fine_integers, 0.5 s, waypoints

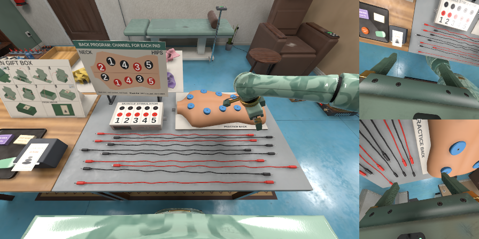R 496 -328 136, 4 -51 -86, 100 4 3, 110. L 372 437 440, 0 0 -100, 0 -100 0, 110. Base. Head 0 53. Camera 131 0 593, 61 0 -80, 0 -100 0
49610,-32761,13595,18790,19360,-4812,11000,37206,43705,43954,-31390,-14,-52,11000,0,0,0,6,9186

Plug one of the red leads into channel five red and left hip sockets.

48629,-34844,13551,18567,18875,-5927,11000,37222,43759,43986,-31411,-20,-11,11000,25,3,2,9,9184
